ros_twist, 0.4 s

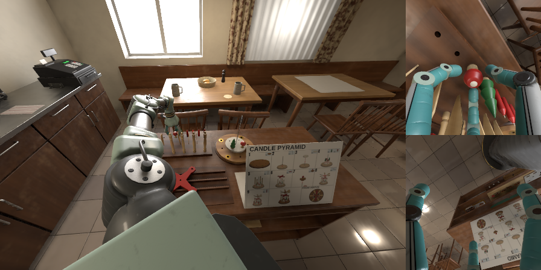R 403 -204 391, 0 0 -100, 0 100 0, 142, tips 0 -82 147, 71 41 147, -71 41 147. L 309 770 58, 6 -1 -100, 63 77 3, 44, tips 0 30 147, 26 -15 146, -26 -15 147. Base. Head 56 41. Camera 72 73 671, 42 62 -66, 83 -56 0

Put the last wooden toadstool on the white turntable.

right_twist: {linear: {x: -0.001, y: -0.001, z: 0.000}, angular: {x: 0.00, y: 0.00, z: 0.00}}
right_gripper: {position: 0.142}
right_thumb: {thumb_x: 0.000, thumb_y: 0.000, thumb_z: 0.000}
right_index: {index_x: 0.000, index_y: 0.000, index_z: 0.000}
right_middle: {middle_x: 0.000, middle_y: 0.000, middle_z: 0.000}
left_twist: {linear: {x: 0.000, y: 0.000, z: 0.000}, angular: {x: 0.00, y: 0.00, z: 0.00}}
left_gripper: {position: 0.013}
left_thumb: {thumb_x: 0.000, thumb_y: -0.030, thumb_z: 0.000}
left_index: {index_x: -0.024, index_y: 0.014, index_z: 0.002}
left_middle: {middle_x: 0.023, middle_y: 0.014, middle_z: 0.000}
cmd_vel: {linear: {x: 0.000, y: 0.000}, angular: {z: 0.000}}
head: {pan: 0.00, tilt: 0.00}
